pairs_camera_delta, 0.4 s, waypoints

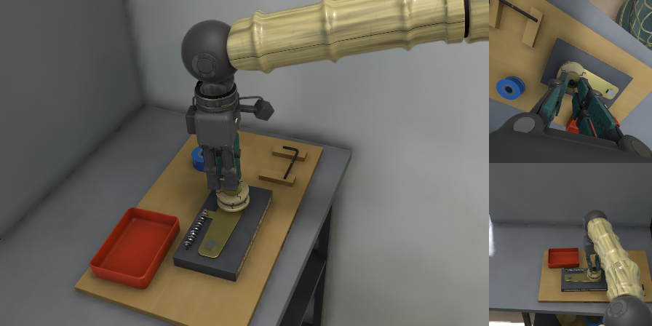R -35 21 838, 5 77 64, -18 63 -75, 19. Camera 660, -5 -77 -64

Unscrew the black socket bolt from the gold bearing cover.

position x=+6 y=-8 z=+6 rotation rx=+2.5 ry=+38.5 rz=+32.3
